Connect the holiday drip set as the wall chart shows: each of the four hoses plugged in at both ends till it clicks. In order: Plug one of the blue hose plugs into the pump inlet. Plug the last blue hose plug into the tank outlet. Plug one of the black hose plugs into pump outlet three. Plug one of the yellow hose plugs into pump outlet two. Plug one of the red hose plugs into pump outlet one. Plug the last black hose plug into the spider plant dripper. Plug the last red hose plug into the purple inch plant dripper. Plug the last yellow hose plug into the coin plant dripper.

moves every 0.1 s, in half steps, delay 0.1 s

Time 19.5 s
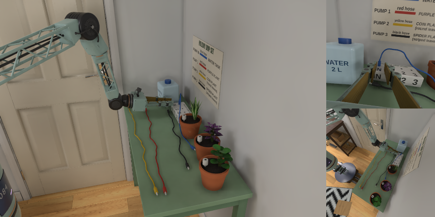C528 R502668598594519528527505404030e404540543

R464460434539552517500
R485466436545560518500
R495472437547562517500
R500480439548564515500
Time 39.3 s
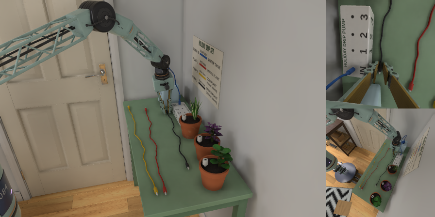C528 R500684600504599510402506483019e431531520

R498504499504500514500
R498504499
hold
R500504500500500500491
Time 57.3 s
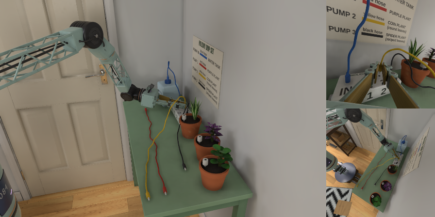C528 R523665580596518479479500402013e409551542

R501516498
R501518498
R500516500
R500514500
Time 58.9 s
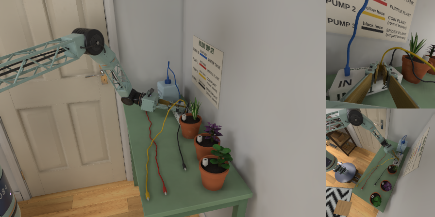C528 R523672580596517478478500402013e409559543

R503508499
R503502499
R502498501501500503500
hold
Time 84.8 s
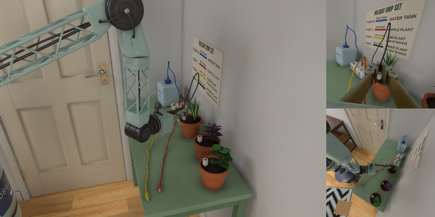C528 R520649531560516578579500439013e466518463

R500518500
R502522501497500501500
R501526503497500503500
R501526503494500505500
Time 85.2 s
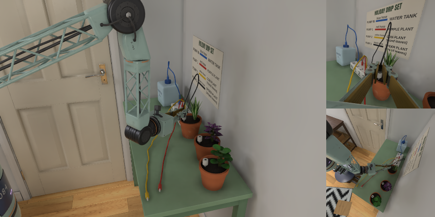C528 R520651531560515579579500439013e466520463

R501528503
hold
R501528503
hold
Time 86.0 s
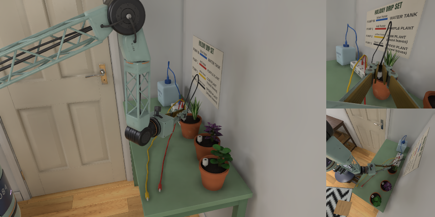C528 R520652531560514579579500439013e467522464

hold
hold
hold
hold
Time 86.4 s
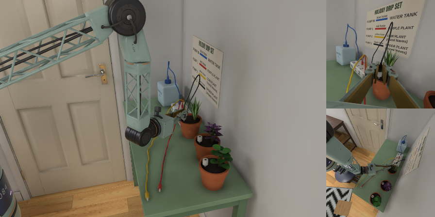C528 R520652531560515579580500439013e467522464

hold
R500516500
R500508500494500505500
R500502500497500503500
R500498500
hold
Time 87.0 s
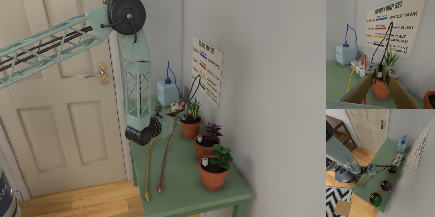C528 R520652531560516579580500439013e466520463

hold
R500498500500500500517
hold
hold
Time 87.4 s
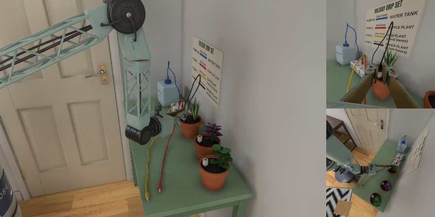C528 R520652531560517578580500439014e466520463

hold
hold
hold
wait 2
R493498489
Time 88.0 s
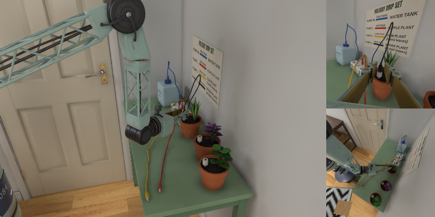C528 R520652531560517578580500439030e466519463

R484498478
R468494456499498502500
R455492437501494504500
R448490425505486512500
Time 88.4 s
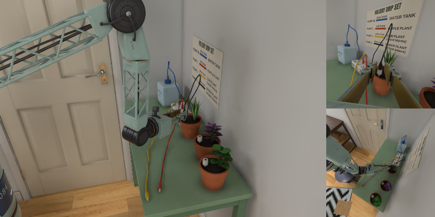C528 R516651526559518578580500439030e467518460

R450494425506476521500
R459496437506466527500
R468500450504458533500
R476504457499454537500
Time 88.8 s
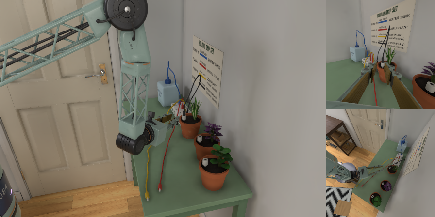C528 R506649511546522586586514451030e471513439

R480504456494454538500
R484506457488456536500
R486510458485458535500
R487510456479460533500
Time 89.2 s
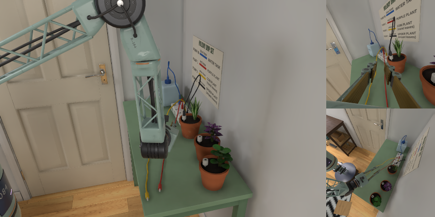C528 R501650502510531594590537478030e472508420

R489510457473460531500
R491512455466460527500
R494512454463462524500
R492512451459464518500
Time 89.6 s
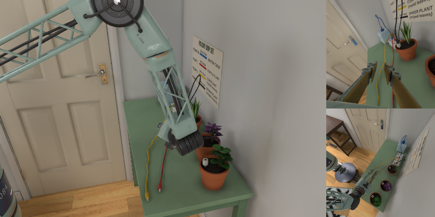C528 R498653492474545585583556495030e472506417

R494514448454466513500
R494514448450468505500
R494514446448468500500
R495514444446470491500
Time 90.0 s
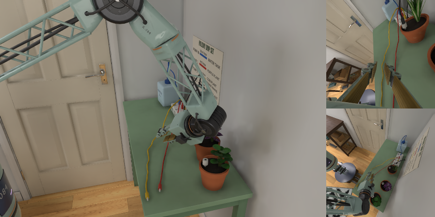C528 R496656479449567554577563495030e470504426

R497516442445472482500
R495514442447474475500
R496514440450476467500
R497512436454478460500
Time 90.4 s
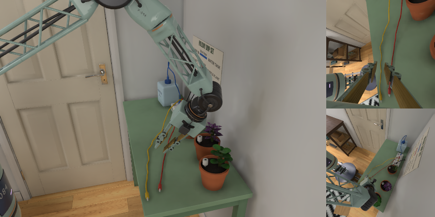C528 R494659468450584521584553489030e464496435

R497512436460480456500
R497514432469482452500
R493514429475482452500
R491514430483486461500
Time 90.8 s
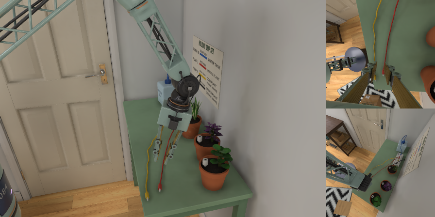C528 R494663453477597492597523490030e452481442

R490516438490490472500
R492516453495492484500
R491512474
hold
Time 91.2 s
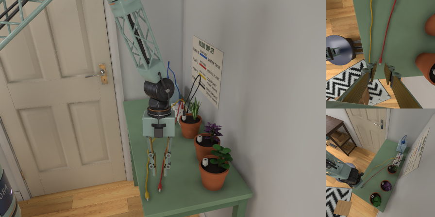C528 R491666439499599485600501497030e448474440

hold
R498500499
hold
hold
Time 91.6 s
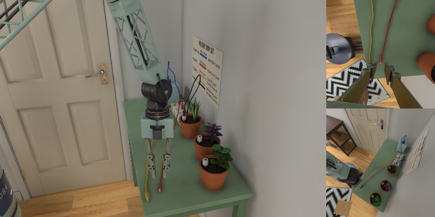C528 R491667438500599483600500498031e448474440

hold
R503516505
R503534511498502499500
R502552513
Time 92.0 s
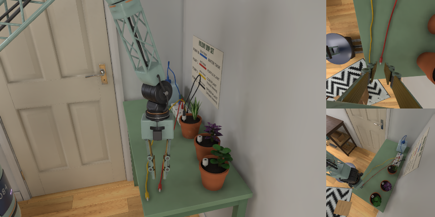C528 R491669439499599483600500498030e449476440

R500558513499502497500
R500552506501502498500
R499540502
R500524500
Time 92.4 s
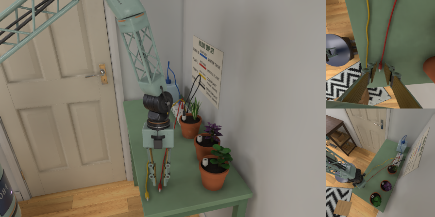C528 R491681441499598482600500496030e455485445

R500514500
R500506500
R500504500
R500504500500500500470
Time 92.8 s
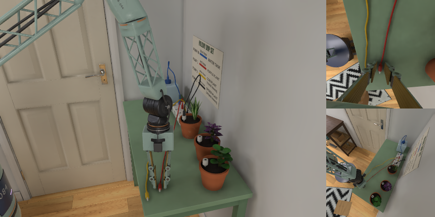C528 R491684441500598483600500496030e456488445

hold
hold
hold
hold
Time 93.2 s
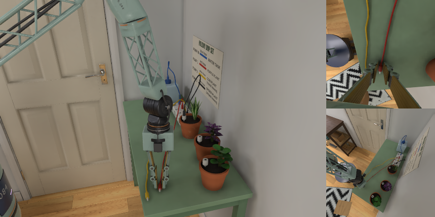C528 R491684441499598483600500496015e457488445

hold
hold
hold
hold
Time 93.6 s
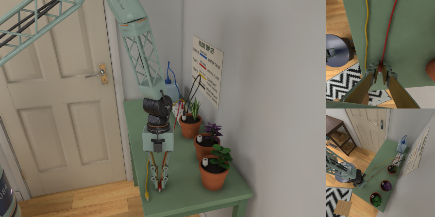C528 R491684441499598482600500496013e457488445

hold
R500494500
R502482501
R501458503498504506500
R503440505498506514500
R503432509500510525500
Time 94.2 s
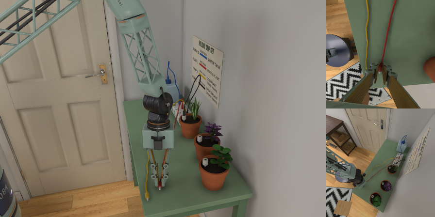C528 R491679441499598482600501495013e454485445

R506434514504516535500
R507442519510520541500
R508450521515520545500
R510456522524522543500
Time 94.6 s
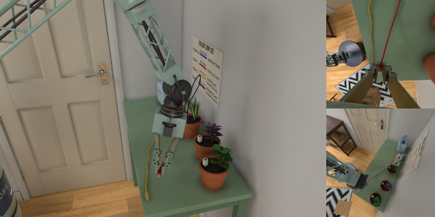C528 R492665444476596485596522485013e454483440

R512458523531524541500
R514460523538526537500
R517462526543528530500
R518466529547528523500
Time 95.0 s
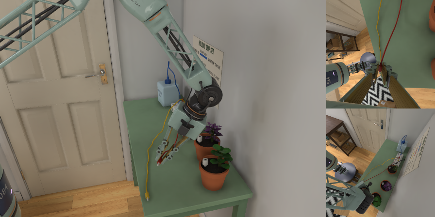C528 R495655449449585509583552478013e463493428

R522468530549530518500
R524474529549532509500
R526476529549534503500
R526478529547538496500
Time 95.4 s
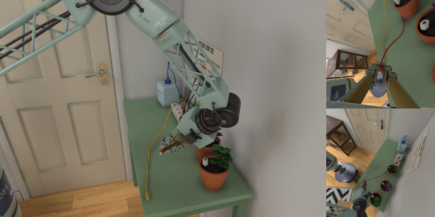C528 R500648456446568550571569483013e470501409

R526480529545538491500
R529482528543538484500
R529486526538540479500
R530488524533540475500
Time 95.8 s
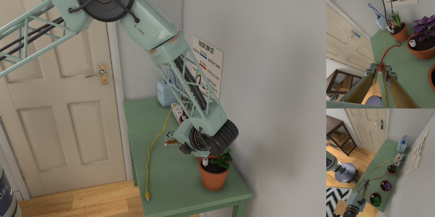C528 R506644463468551580572567486013e469501397

R530488524526540471500
R528490524520540469500
R527492521516540469500
R527494519512540468500
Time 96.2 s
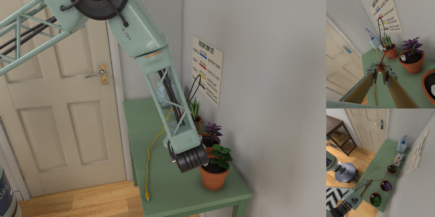C528 R511642468499539592580556477013e468499393

R529496520508540467500
R529498520503540465500
R527498519499540464500
R529500520494540465500
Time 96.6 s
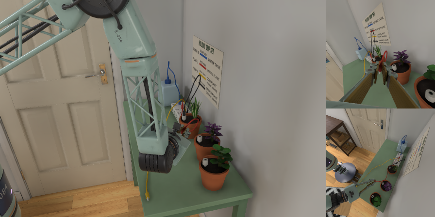C528 R518640472539529588581535453013e469499401

R532502519492540466500
R539504523489538467500
R546508527487538469500
R546516527489532475500
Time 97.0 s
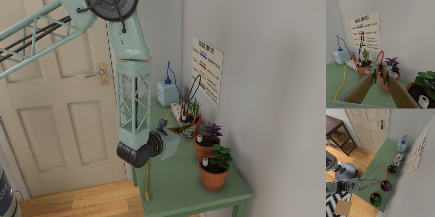C528 R526641477566522571571511430013e471505419

R541520523493524483500
R528518517497514491500
R515514511
R506508506
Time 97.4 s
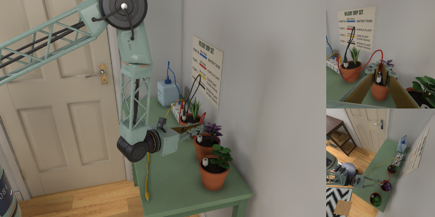C528 R533645481578518560561500421013e473512431

hold
R500500500
hold
hold
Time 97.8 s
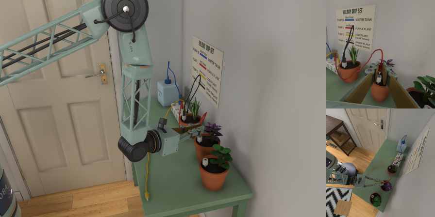C528 R534645481578518560561500421013e473512432

hold
hold
R500508500
R497514501501500498500
R500516500
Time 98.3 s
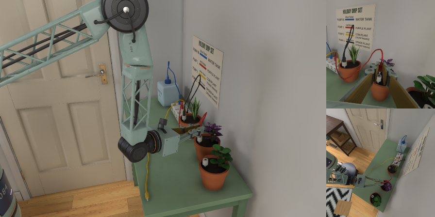C528 R534646482578518560561500421013e473513432

R500516500
R500514500
R500514500
R500518500
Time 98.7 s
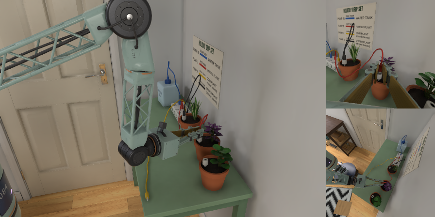C528 R534649482578517560561500421013e475518432

R502522501497500501500
R502526501497500503500
R502530501496500505500
R502532501
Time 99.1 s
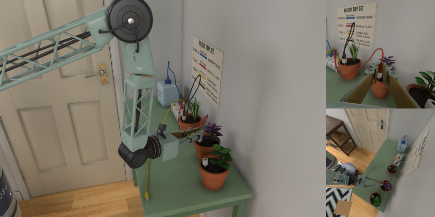C528 R534652482578516560561500421013e476520432

R501528503496500505500
hold
hold
R502516501
R502506501496500505500
